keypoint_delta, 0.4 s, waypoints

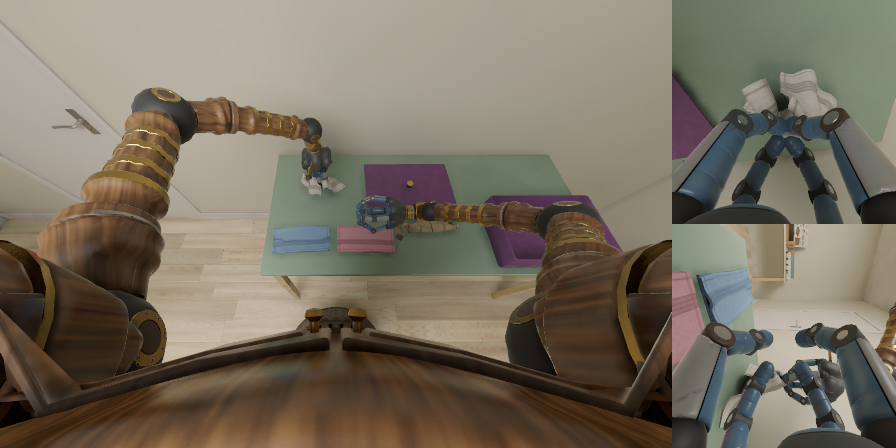R 102 803 464, -100 9 0, -6 -70 71, 45, tips 0 -32 179, 32 0 179, 0 32 179, -32 0 179. L -76 811 691, 4 98 17, -85 13 -51, 6, tips 0 14 175, 10 4 173, -3 -11 173, -14 -2 174. Base. Head 0 62. Camera 1785, 0 89 46, 100 0 0

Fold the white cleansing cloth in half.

R500500500501503497500497503t500500500i500500500m500499500r500500500 L503455488501500495490503491t500488493i483496489m503516490r519501488 B500500500 E501500
